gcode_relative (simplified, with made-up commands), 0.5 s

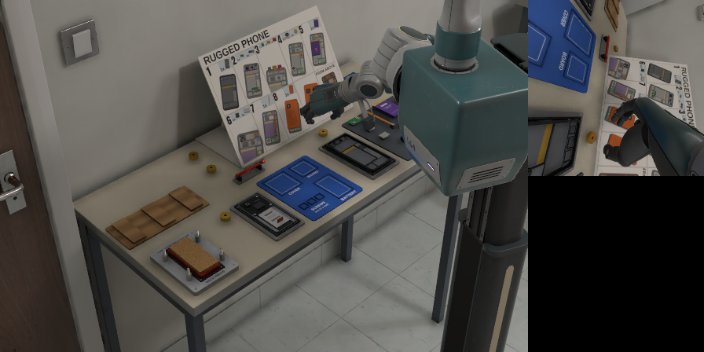R 47 -577 79, -17 -58 -79, 97 -25 -2, 42, tips 15 19 125, 23 75 125, 6 75 125, -10 40 67, -21 39 59. Base. Camera 743 1048 1205, -25 -76 -60, -94 33 -2

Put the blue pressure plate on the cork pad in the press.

G91 G1 X-91.8 Y-71.2 Z-1.3 A-0.1 B0.0 C-7.8 S41.7
